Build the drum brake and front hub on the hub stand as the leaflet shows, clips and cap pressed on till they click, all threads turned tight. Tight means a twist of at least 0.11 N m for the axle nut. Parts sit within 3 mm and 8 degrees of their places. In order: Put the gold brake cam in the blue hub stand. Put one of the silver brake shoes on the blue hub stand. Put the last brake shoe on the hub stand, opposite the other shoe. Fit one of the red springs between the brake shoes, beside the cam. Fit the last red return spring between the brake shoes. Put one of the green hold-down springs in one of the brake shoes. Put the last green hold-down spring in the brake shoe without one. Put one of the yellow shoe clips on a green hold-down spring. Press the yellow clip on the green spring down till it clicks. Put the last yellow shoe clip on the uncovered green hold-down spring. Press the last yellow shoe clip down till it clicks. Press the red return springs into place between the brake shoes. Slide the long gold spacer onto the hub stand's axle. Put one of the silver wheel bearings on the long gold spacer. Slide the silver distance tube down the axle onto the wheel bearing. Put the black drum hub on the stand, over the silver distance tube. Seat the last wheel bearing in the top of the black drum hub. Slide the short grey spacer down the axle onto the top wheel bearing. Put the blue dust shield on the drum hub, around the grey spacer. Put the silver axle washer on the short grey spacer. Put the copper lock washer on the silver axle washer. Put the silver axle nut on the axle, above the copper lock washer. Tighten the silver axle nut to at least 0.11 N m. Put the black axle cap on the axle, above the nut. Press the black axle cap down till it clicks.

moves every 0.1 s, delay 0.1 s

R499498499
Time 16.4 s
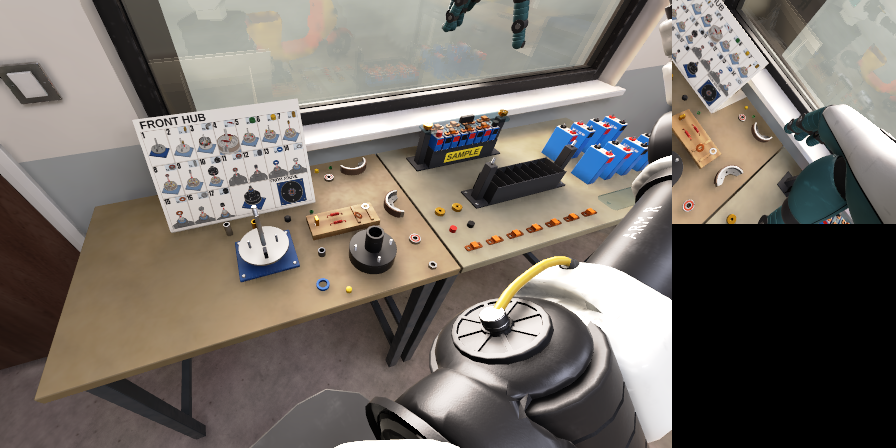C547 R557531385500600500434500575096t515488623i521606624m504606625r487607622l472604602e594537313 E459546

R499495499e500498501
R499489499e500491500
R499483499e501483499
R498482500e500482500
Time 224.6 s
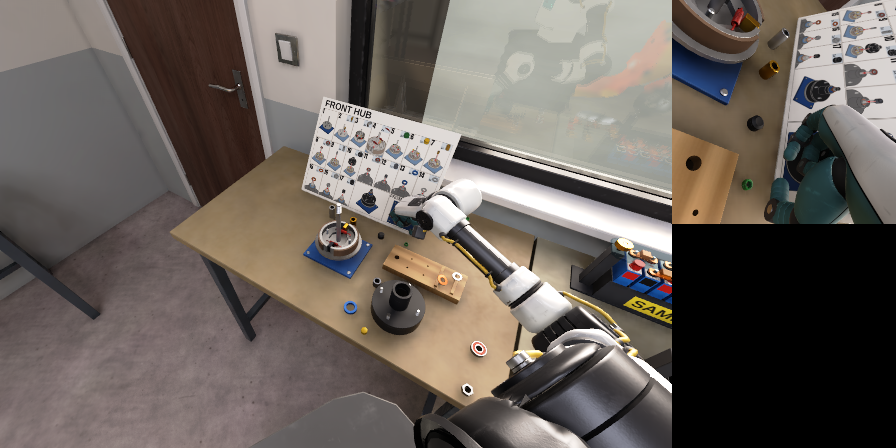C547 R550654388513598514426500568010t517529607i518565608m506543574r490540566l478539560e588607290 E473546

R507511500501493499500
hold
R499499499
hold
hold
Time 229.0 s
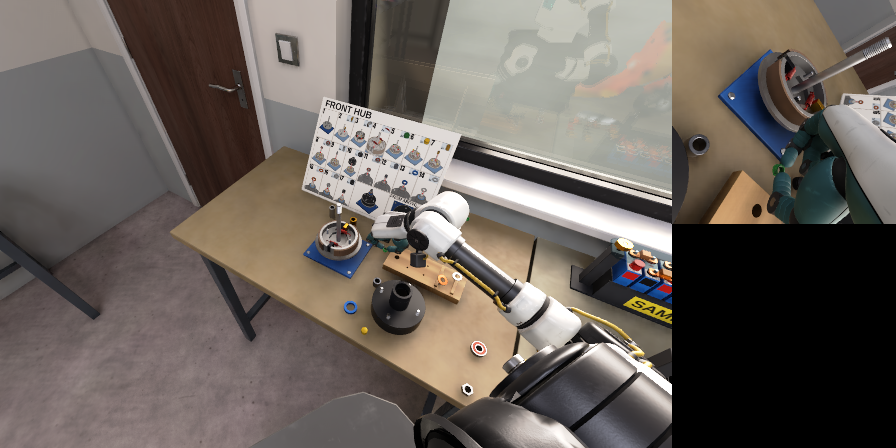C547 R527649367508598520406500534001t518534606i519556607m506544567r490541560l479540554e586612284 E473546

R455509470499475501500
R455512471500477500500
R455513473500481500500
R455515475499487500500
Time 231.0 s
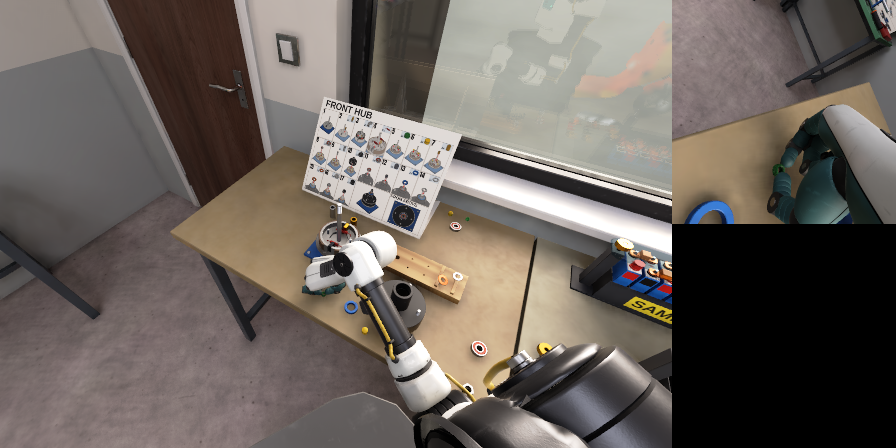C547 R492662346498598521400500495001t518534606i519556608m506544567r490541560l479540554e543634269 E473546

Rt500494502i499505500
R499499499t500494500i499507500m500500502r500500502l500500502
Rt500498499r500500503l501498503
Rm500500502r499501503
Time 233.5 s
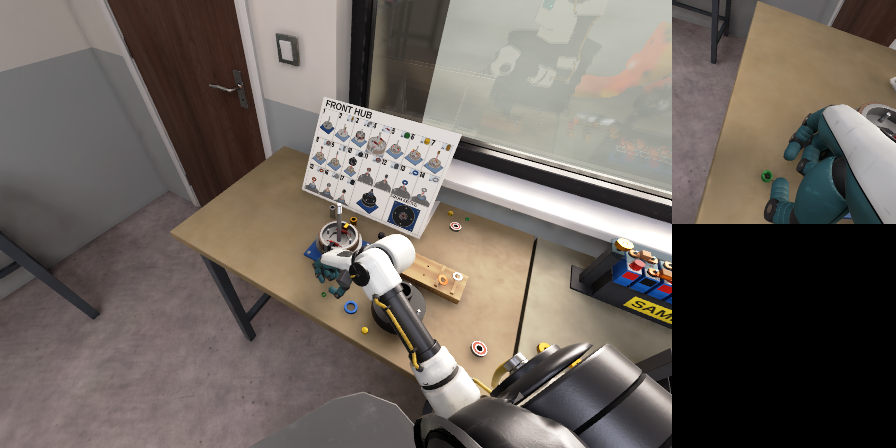C547 R494657347473595483436495577009t517529606i518565608m506543574r490540566l478539559e554633267 E473546

R500499499
hold
hold
R495503496500500500500
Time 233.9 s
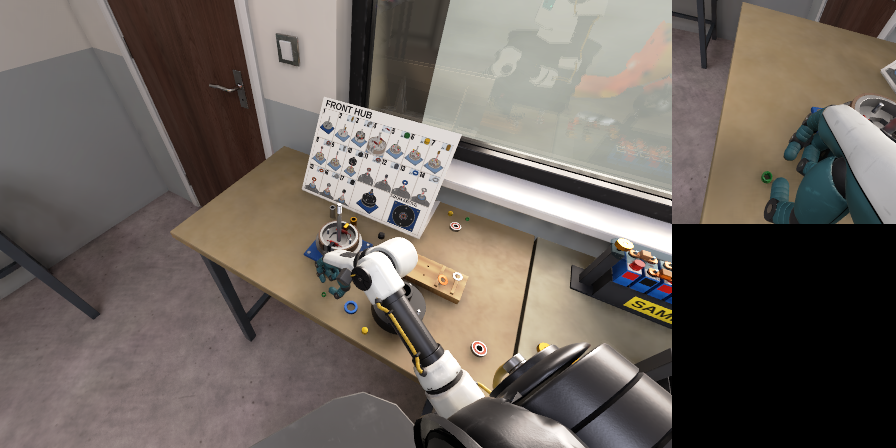C547 R494657347470594483440495580009t517529606i518565608m506543574r490540566l478539559e555633265 E473546

R492508493
R492509494
R495508496
R498508498
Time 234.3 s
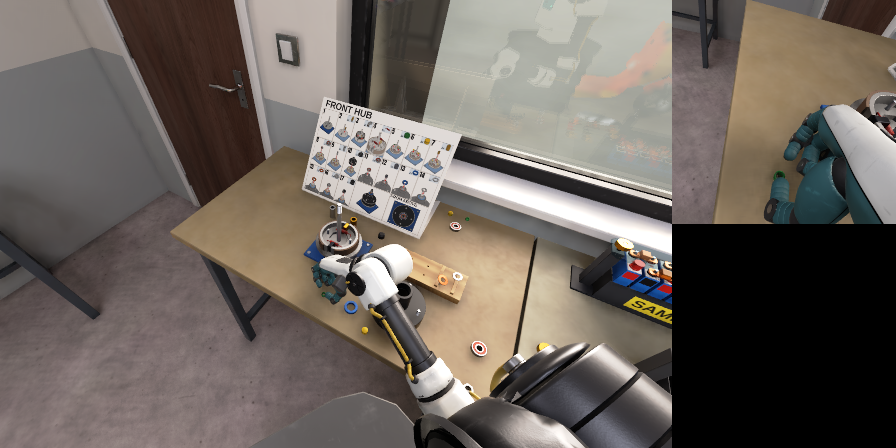C547 R492660345470594483440495580009t517529606i518565608m506543574r490540566l478539559e552634263 E473546

R500508499
R500504500
hold
hold
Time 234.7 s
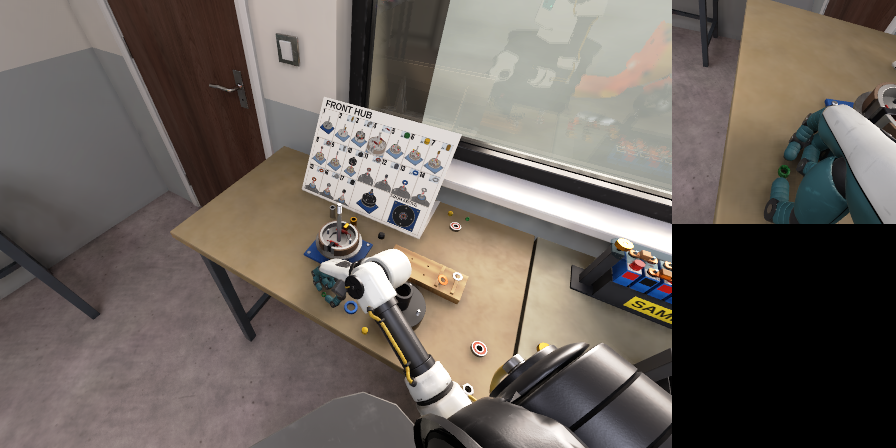C547 R492663344470594483440495580009t517529606i518565608m506543574r490540566l478539559e551634261 E473546

Rt500505500i501495500
hold
Ri500495500
Ri500495500
Rt500501500i500495500
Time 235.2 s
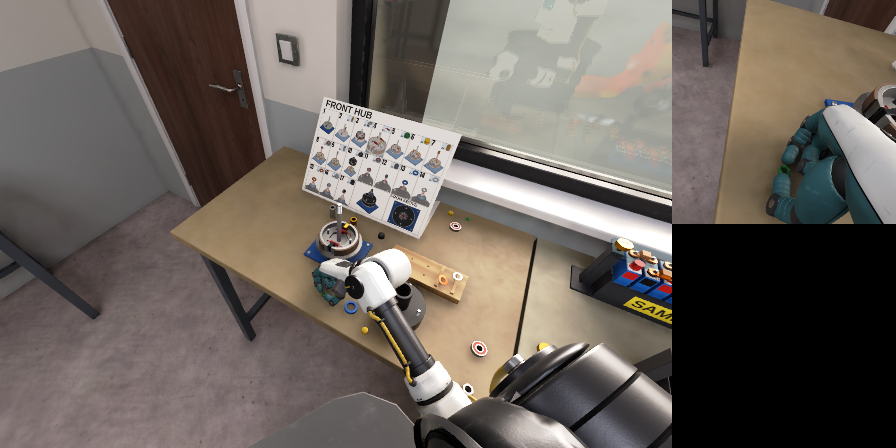C547 R492663344470594483440495580002t517534607i518559608m506543574r490540566l478539559e551634261 E473546

Rt500502500i500497500
Rt500500499i500499499m500500499r500500499
Ri500498498m500500497r500500497l500500498
Rt501502498i501496498
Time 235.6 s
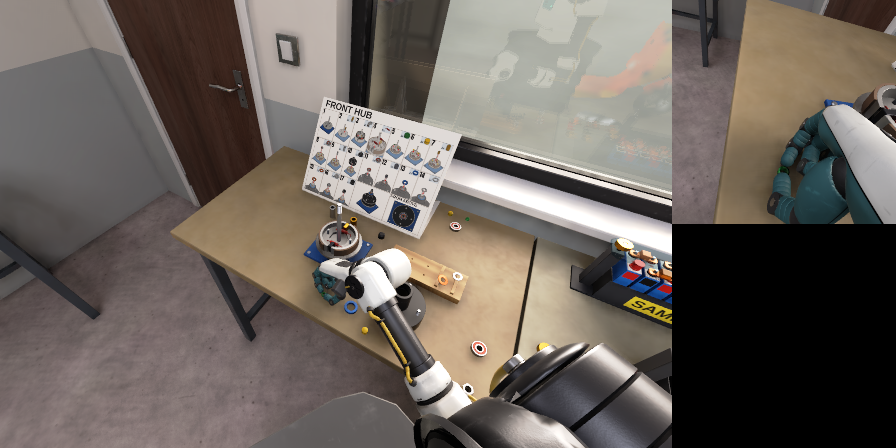C547 R492663345470594483440495580001t517534606i518557608m506543574r490540566l478539559e551634261 E473546

Rm500500497r500500497l501500497
Rt500503499m500500497r500500497
Rm500500497l501501498
Rm500500497r500501498l500501498
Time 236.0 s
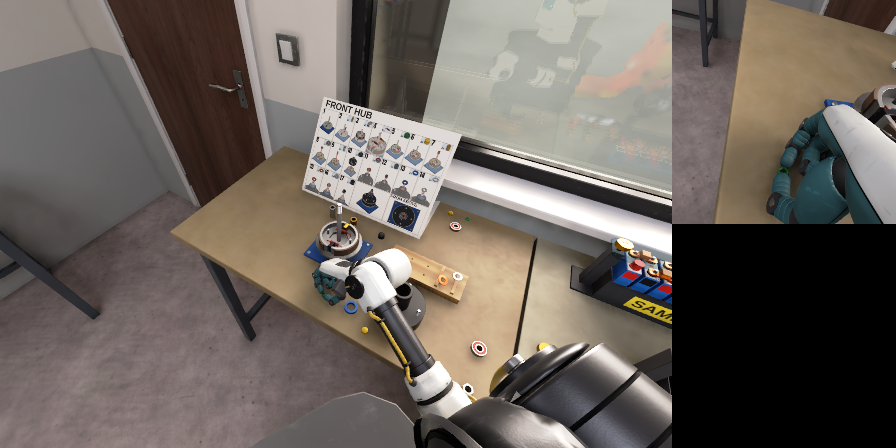C547 R492663345470594483440495580001t518534606i519556608m506543570r490540562l479539556e551634261 E473546

R498494499500499500500m500501498
R497483497500497500500
R493469501500490500500
R486458509500481500500i500498499
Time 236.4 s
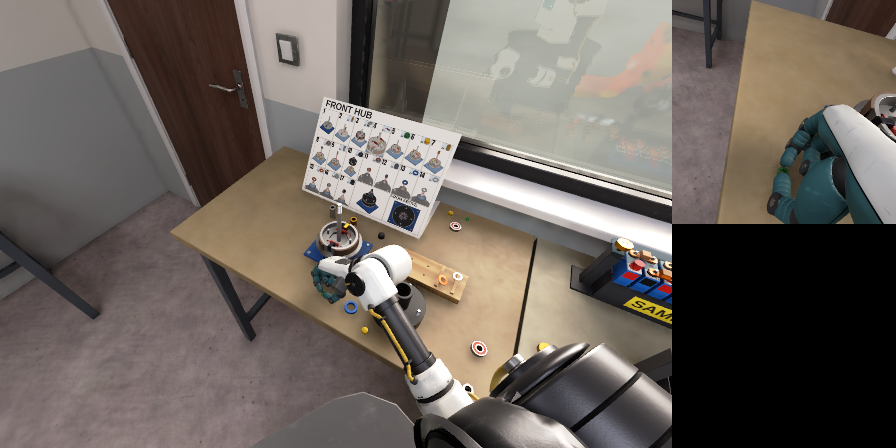C547 R491659344470594482437495578001t518534606i519556608m506544567r490541560l479540554e551634262 E473546

R482455522500475500500
R481457534500472500500
R482462543500472500500t501503499i501497499
R485469547500473500500
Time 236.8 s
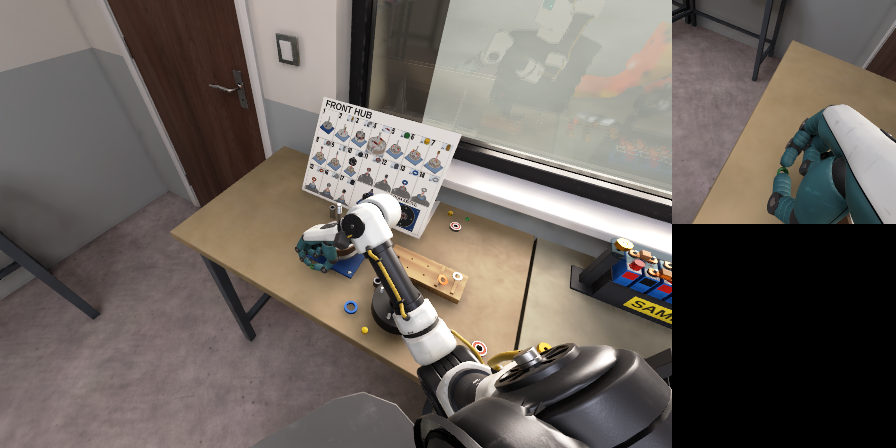C547 R485641354479594473414495550001t518534606i518557608m506544567r490541560l479540554e547629285 E473546

R489476544500475500500
R495484539500478500500
R500491534500482500500
R503496530501484500500
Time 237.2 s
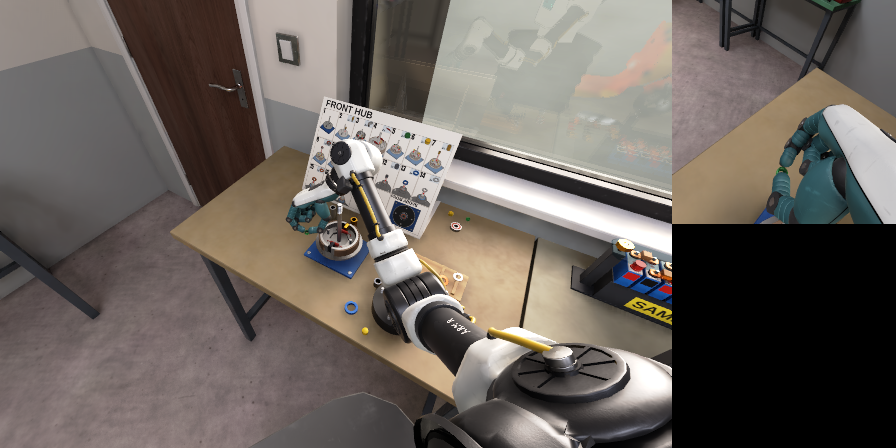C547 R482633373490594466401495515001t518534606i519556608m506544567r490541560l479540554e532610315 E473546

R509503524501486500500
R516512518501489500500
R520517515501491500500
R521517510501493500500
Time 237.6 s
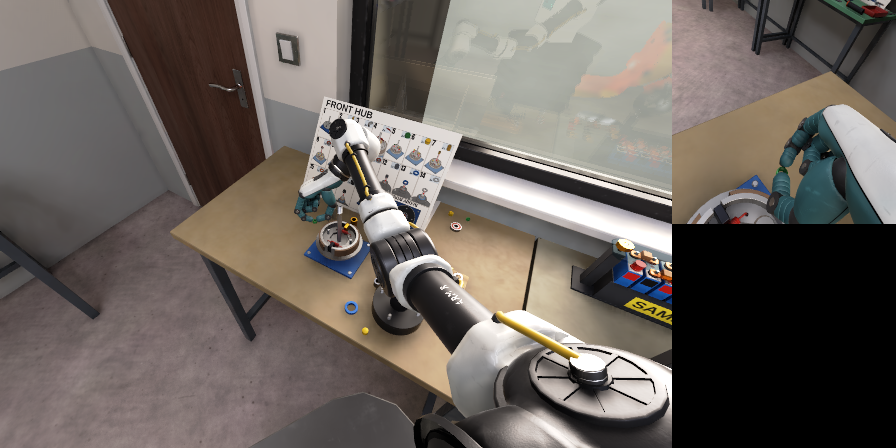C547 R487637382495594465400495499001t518534606i519556608m506544567r490541560l479540554e527599323 E473546

R520517503501495499500
R515514498
hold
hold
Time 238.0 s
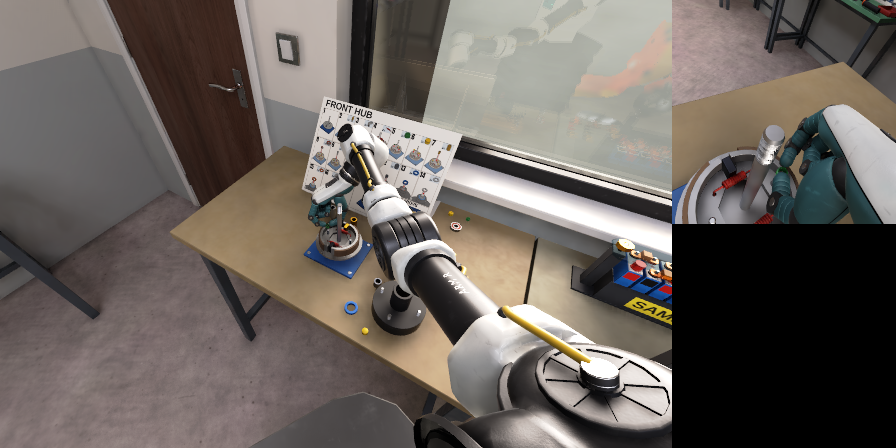C547 R494644384498594466400495493001t518534606i519556608m506544567r490541560l479540554e528593327 E473546

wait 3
R500498498
hold
hold
R502498497
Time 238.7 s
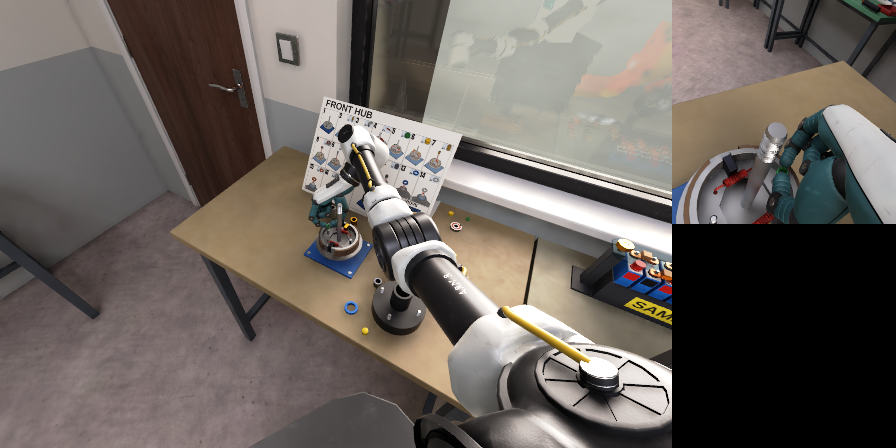C547 R494644384498594466400495493001t518534606i519556608m506544567r490541560l479540554e528593327 E473546

R508498496500501500500 B502501504
R516498495500502500500 B505503509
R521498495500503500500 B507506513
R522499494499503500500 B508507515
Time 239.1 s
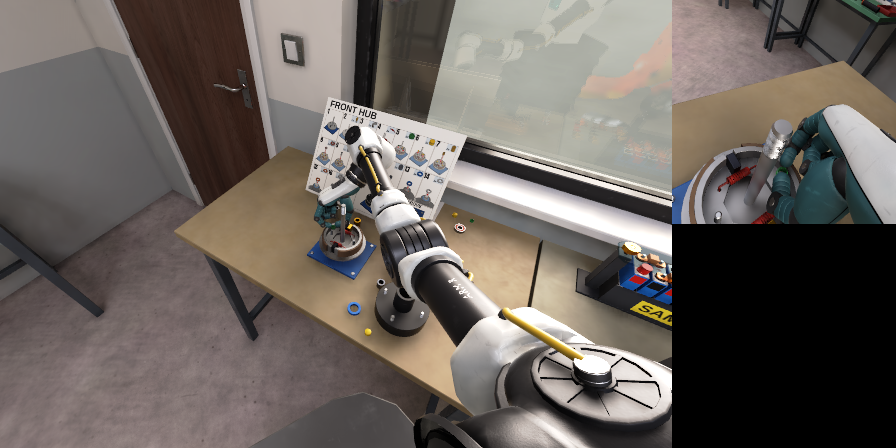C547 R498643383497594466400495495001t518534606i519556608m506544567r490541560l479540554e531596325 E473546

R520498493500502500500 B508506514
R515497495500502500500 B506504510
R510498496
hold
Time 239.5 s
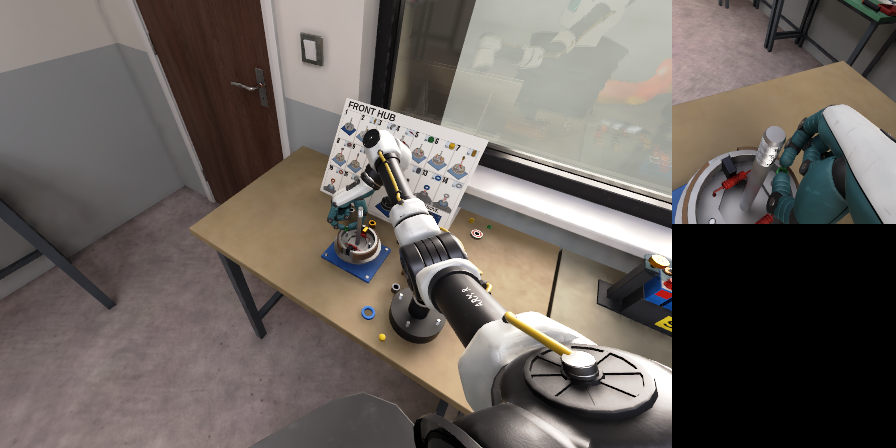C547 R507643381496594466400496499001t518534606i519556608m506544567r490541560l479540554e541601322 E473546

hold
hold
hold
hold
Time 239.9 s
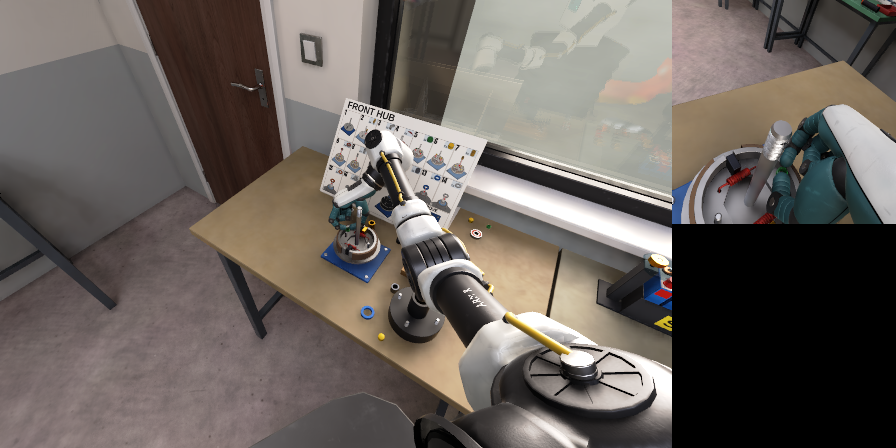C547 R507643381496594466400495499001t518534606i519556608m506544567r490541560l479540554e540601322 E473546

R499498499
hold
hold
R500500498498500498500
R499502498496500497500
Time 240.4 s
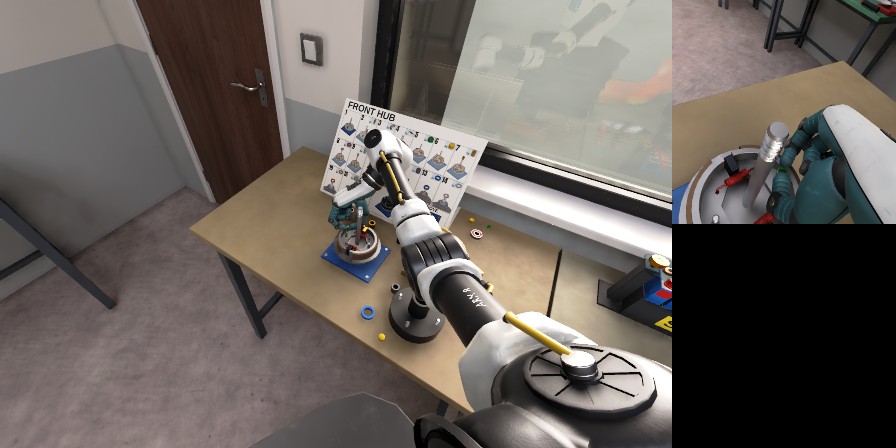C547 R507643381496594466400495499001t518534606i519556608m506544567r490541560l479540554e540601322 E473546

R498502498497500497500
R498501498
R499500498
R499500498
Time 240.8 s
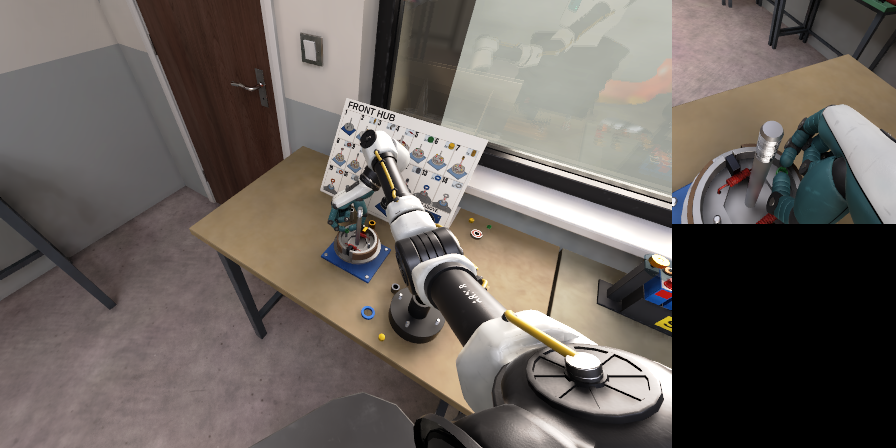C547 R507645381499592462400499499001t518534606i519556608m506544567r490541560l479540554e538599323 E473546

R499501499
R500502499
hold
hold
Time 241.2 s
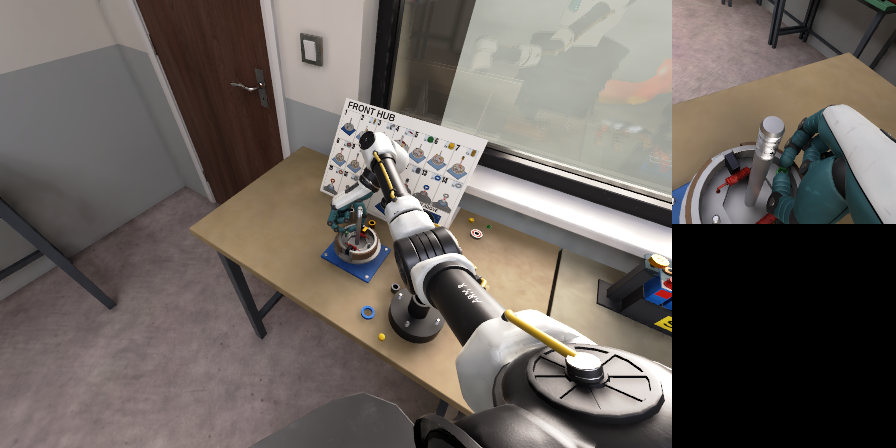C547 R506646381499592462400499499001t518534606i519556608m506544567r490541560l479540554e537599324 E473546

hold
Rt500502500i500498499
Rt500501500i500499500
Rt500498500i500502500
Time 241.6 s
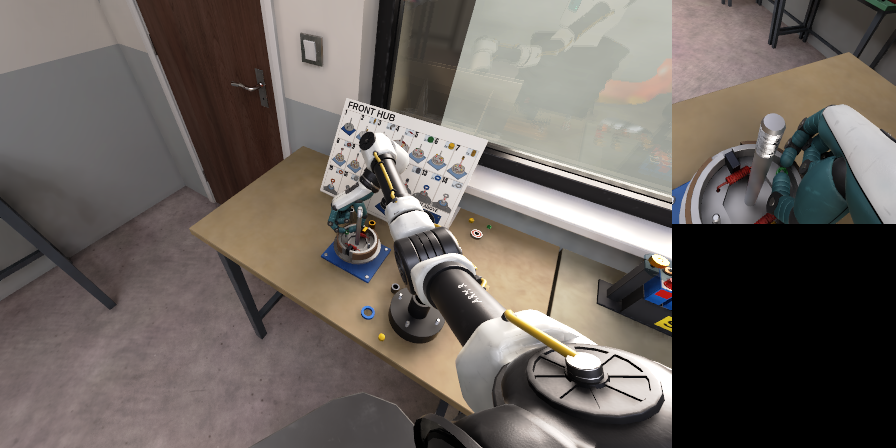C547 R507646381499592462400499499001t518534607i519556608m506544567r490541560l479540554e537599324 E473546

Rt500495501i500505500
R499498498t500496500i500506500m500500501r500500501l500500501
Rt500499500i499504500m500500504r500500502l500499502
Rm500499505r500498503l500498503
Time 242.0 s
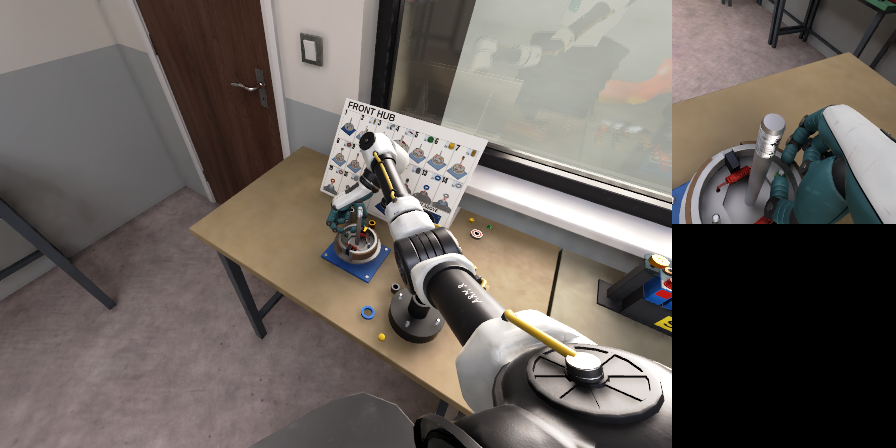C547 R506646381499592462400499499007t518530607i519561608m506544568r491541561l479540555e537599324 E473546

Rm500500505r500499503l501499503
Rm500500503l500500502
Ri500500499r500500502l500500502
Rm500500501
Rr499500502
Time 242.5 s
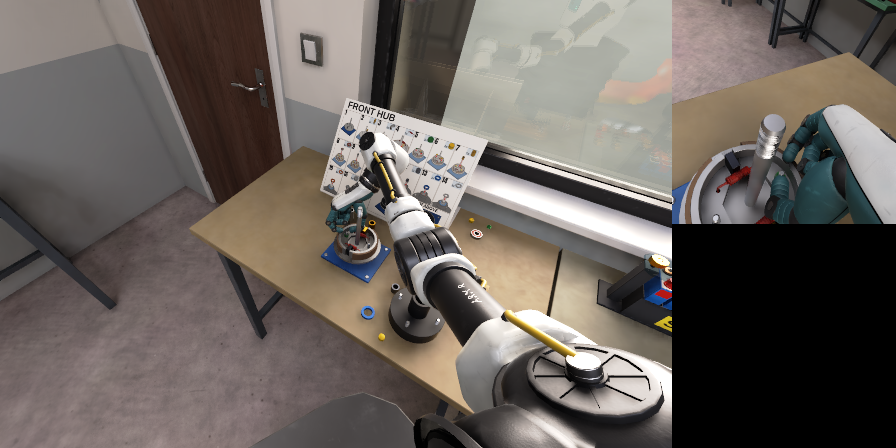C547 R506646381499592462400499499007t518531607i518562608m506544574r491540565l478539559e537599324 E473546

hold
R500494499
R500486500
R504481502
R510481504
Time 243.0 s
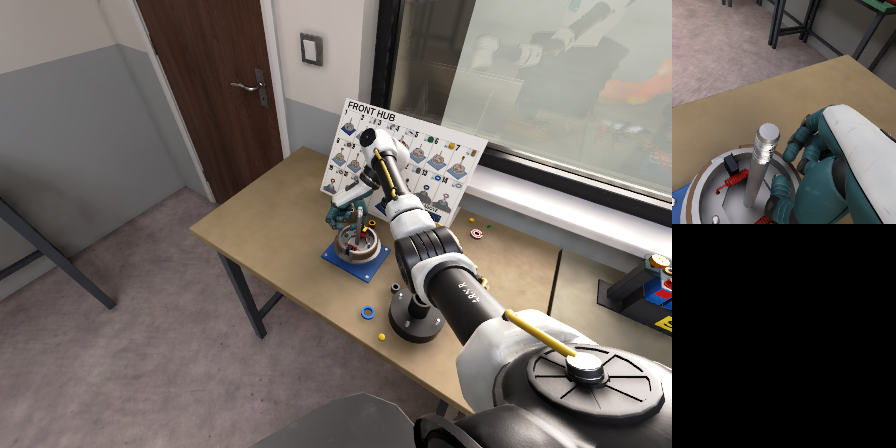C547 R507643381499593462400499499007t518531607i518562608m506544574r490540566l478539559e537599324 E473546

R517485505
R520490505
R516493504
R507496501
